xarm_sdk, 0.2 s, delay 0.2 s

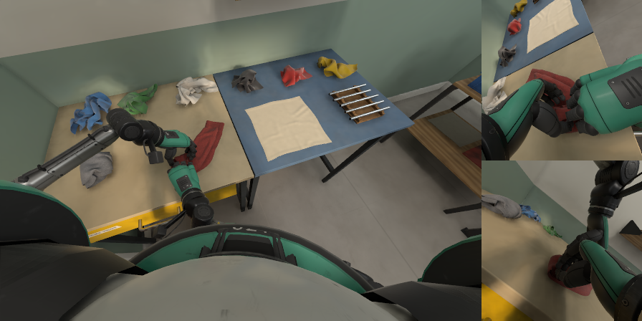R 304 240 809, 47 36 -81, 65 47 59, 0, tips 16 41 123, 21 54 124, 4 56 125, -13 53 121, -28 54 109. L 353 234 831, -15 15 -98, -68 70 21, 45, tips 17 -15 124, 21 -75 125, 4 -75 125, -13 -76 122, -27 -77 110. Base. Head 5 57. Camera 104 6 1321, 47 5 -88, 9 -100 -1
right.set_servo_cartesian([303.8, 240.4, 809.1, 143.7, -0.7, 126.2])
right.set_gripper_position(0)
right.move_thumb(15.6, 40.9, 122.6)
right.move_index(20.9, 54.5, 124.3)
right.move_middle(3.7, 55.7, 124.9)
right.move_ring(-12.5, 53.0, 121.5)
right.move_little(-27.5, 54.4, 109.3)
left.set_servo_cartesian([352.7, 234.5, 830.9, 167.7, -0.3, -135.6])
left.set_gripper_position(401)
left.move_thumb(16.7, -14.5, 123.8)
left.move_index(21.3, -74.6, 125.3)
left.move_middle(3.8, -74.9, 125.0)
left.move_ring(-12.7, -75.6, 121.7)
left.move_little(-27.3, -76.9, 109.6)
base.move(0.0, 0.0, 0.0)
head.move(5.1, 56.9)

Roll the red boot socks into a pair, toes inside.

right.set_servo_cartesian([303.8, 240.5, 809.1, 143.8, -0.7, 126.3])
right.move_thumb(15.5, 44.0, 122.4)
right.move_index(21.2, 52.6, 124.3)
right.move_middle(4.2, 53.7, 124.4)
right.move_ring(-12.5, 50.8, 121.4)
right.move_little(-27.3, 53.6, 109.2)
left.set_servo_cartesian([343.4, 246.2, 847.8, 178.2, -0.5, -136.1])
left.set_gripper_position(426)
left.move_thumb(15.2, -15.0, 124.4)
left.move_index(21.3, -78.1, 125.3)
left.move_middle(3.8, -78.2, 125.0)
left.move_ring(-12.7, -78.0, 121.7)
left.move_little(-27.3, -80.4, 109.6)
head.move(5.0, 56.9)
